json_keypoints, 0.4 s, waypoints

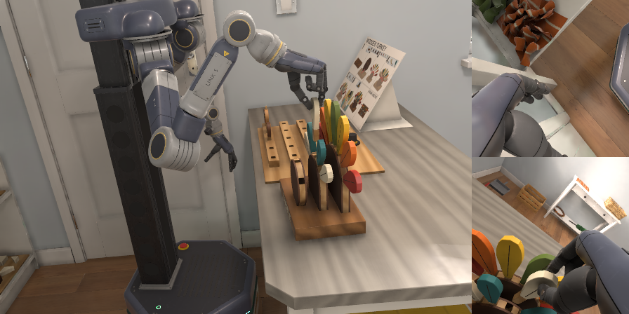R 496 -363 1036, 20 4 -98, 96 17 21, 1, tips 15 34 124, 16 56 125, 7 45 63, -10 43 56, -22 41 51. L 92 359 563, -42 0 -91, -91 0 42, 96, tips 15 12 123, 21 -106 124, 4 -106 125, -13 -107 122, -28 -104 102. Base. Camera 470 -1275 1310, -17 90 -40, 99 13 -11
{"right": {"points": [471.9, -367.4, 1153.9, 485.8, -364.8, 1034.2, 506.4, -361.1, 1038.6], "thumb": [15.4, 34.1, 123.9], "index": [16.1, 56.1, 124.9], "middle": [6.6, 44.8, 62.8], "ring": [-10.4, 42.9, 56.2], "little": [-21.8, 41.4, 51.0]}, "left": {"points": [142.6, 359.0, 671.6, 39.4, 359.1, 587.2, 144.7, 359.2, 538.3], "thumb": [15.1, 12.1, 123.1], "index": [21.1, -105.7, 124.2], "middle": [4.0, -106.2, 125.3], "ring": [-12.5, -106.9, 121.5], "little": [-28.1, -104.4, 102.2]}, "base": [0.0, 0.0, 0.000]}

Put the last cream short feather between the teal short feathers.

{"right": {"points": [472.8, -371.3, 1126.6, 486.9, -369.0, 1007.0, 506.2, -365.6, 1011.0], "thumb": [17.8, 47.8, 119.0], "index": [17.5, 44.8, 120.7], "middle": [6.6, 44.8, 62.7], "ring": [-10.7, 43.4, 56.1], "little": [-21.2, 40.6, 51.6]}, "left": {"points": [142.6, 359.1, 671.4, 39.4, 359.2, 587.0, 144.6, 359.3, 538.2]}, "base": [0.0, 0.1, 0.000]}
